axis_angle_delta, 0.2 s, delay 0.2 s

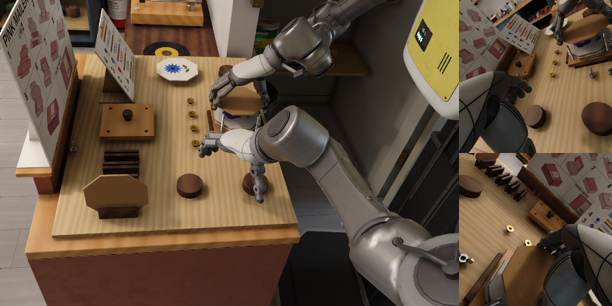R 460 -164 87, 4 -8 -100, 99 12 3, 104, tips 8 -18 129, 25 120 131, 7 118 132, -11 119 129. L 485 116 123, 3 -4 -100, -67 74 -4, 104, tips 7 26 126, 25 -127 125, 7 -128 126, -11 -129 122. Base. Camera 581 695 735, -10 -72 -69, -99 2 11

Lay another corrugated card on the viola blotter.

right position: 0.0 -0.1 -2.9; rotation: -0.01 -1.00 -0.06 0.4; thumb: -0.3 0.4 0.1; index: -0.1 -0.7 0.3; middle: 0.0 0.0 -0.1; ring: 0.0 -0.3 0.1
left position: 0.0 0.0 0.0; thumb: 0.0 0.0 0.0; middle: 0.0 0.0 0.0; ring: 0.0 0.0 0.0
